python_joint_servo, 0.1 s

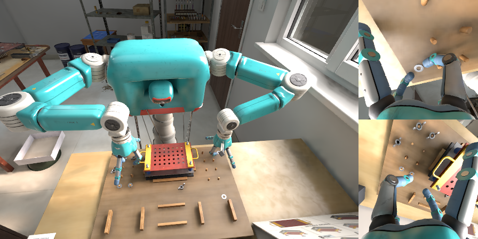R joints 82 49 -70 118 88 -90 14, 390 -139 137, 3 -1 -100, 32 95 -1, 32, tips 0 -23 123, 96 0 108, 0 23 123, -92 0 112. L joints 68 69 -88 135 -112 71 18, 307 253 13, 0 0 -100, 40 -92 0, 28, tips 0 21 111, 97 0 108, 0 -21 111, -97 0 108. Torso joints 380. Base. Camera 767 -1 671, -73 10 -67, 12 99 1
right.servo_j([1.432, 0.854, -1.225, 2.051, 1.541, -1.575, 0.239])
right.gripper.move(0.032)
right.move_thumb(0.000, -0.023, 0.123)
right.move_index(0.096, 0.000, 0.108)
right.move_middle(0.000, 0.023, 0.123)
right.move_ring(-0.092, 0.000, 0.112)
left.servo_j([1.191, 1.198, -1.542, 2.358, -1.951, 1.246, 0.315])
left.gripper.move(0.028)
left.move_thumb(0.000, 0.021, 0.111)
left.move_index(0.097, 0.000, 0.108)
left.move_middle(0.000, -0.021, 0.111)
left.move_ring(-0.097, 0.000, 0.108)
torso.move(0.380)
base.move(0.000, 0.000, 0.000)

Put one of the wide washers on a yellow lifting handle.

right.gripper.move(0.064)
right.move_thumb(0.000, -0.046, 0.127)
right.move_index(0.095, 0.000, 0.109)
right.move_middle(0.000, 0.046, 0.127)
right.move_ring(-0.095, 0.000, 0.110)
left.servo_j([1.190, 1.197, -1.543, 2.357, -1.952, 1.245, 0.315])
left.gripper.move(0.031)
left.move_thumb(0.000, 0.022, 0.112)
left.move_middle(0.000, -0.022, 0.111)
